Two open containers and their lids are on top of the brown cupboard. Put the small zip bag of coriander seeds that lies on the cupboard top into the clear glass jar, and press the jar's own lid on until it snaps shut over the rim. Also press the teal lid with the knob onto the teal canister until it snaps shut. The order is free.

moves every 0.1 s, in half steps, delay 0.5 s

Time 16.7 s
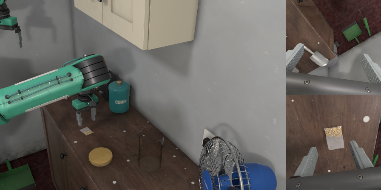C531 R443711537500600500424500435062e464606462 L354630565500600500402500521110e264589546

R497538497
R497528497
R497522497
hold
hold
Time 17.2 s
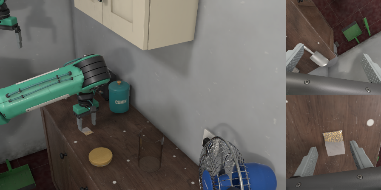C531 R443719537500600500424500435062e463608465 L354630565500600500402500521110e264589546

hold
R498498499502500499464
hold
R499498498500500500500
hold
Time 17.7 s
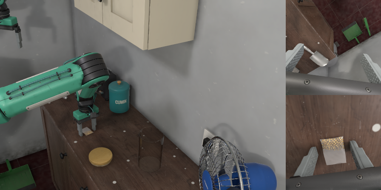C531 R443725537500600500425500434062e462609469 L354630565500600500402500521110e264589546

hold
hold
hold
R498486499
R501472498
